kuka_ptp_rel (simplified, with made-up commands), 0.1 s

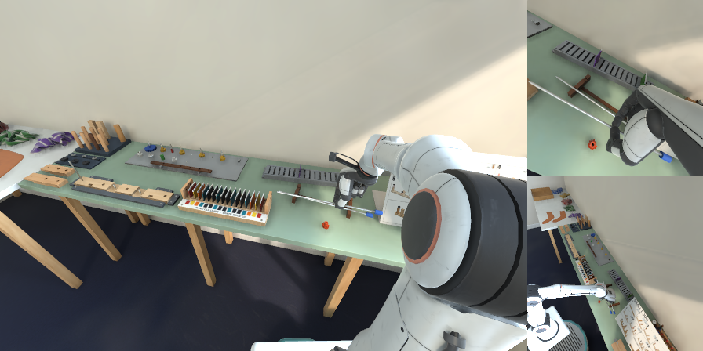R joints 20 4 112 -1 50 -20, 559 -118 77, -21 22 -95, 92 -28 -26, 0, tips 25 56 155, 26 75 157, 9 64 90, -14 60 80, -31 59 73. Torso joints 364. Camera 27 155 643, 78 -1 -62, -1 -100 0

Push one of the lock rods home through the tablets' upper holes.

PTP_REL {A1 0.00, A2 0.49, A3 0.54, A4 0.61, A5 -1.19, A6 -0.02}
